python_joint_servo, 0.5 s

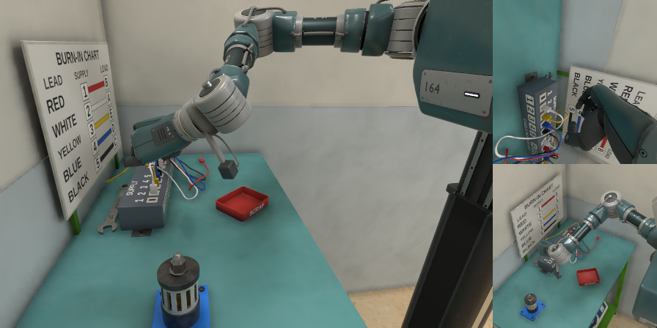R joints 90 29 -112 101 29 -90 43, 608 -149 970, 21 -79 -58, 94 33 -11, 16, tips 17 25 106, 17 68 108, 6 44 74, -10 40 66, -21 39 60. Torso joints 739. Base. Camera 520 414 1194, -18 -90 -39, -98 18 4
arm.servo_j([1.562, 0.507, -1.958, 1.769, 0.510, -1.564, 0.757])
arm.gripper.move(0.016)
arm.move_thumb(0.017, 0.025, 0.106)
arm.move_index(0.017, 0.068, 0.108)
arm.move_middle(0.006, 0.044, 0.074)
arm.move_ring(-0.010, 0.040, 0.066)
arm.move_little(-0.021, 0.039, 0.060)
torso.move(0.739)
base.move(0.000, 0.000, 0.000)

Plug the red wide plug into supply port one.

arm.servo_j([1.675, 0.774, -1.970, 1.910, 0.654, -1.169, 0.422])
arm.move_thumb(0.017, 0.025, 0.107)
arm.move_index(0.018, 0.069, 0.108)
arm.move_middle(0.006, 0.044, 0.075)
torso.move(0.742)
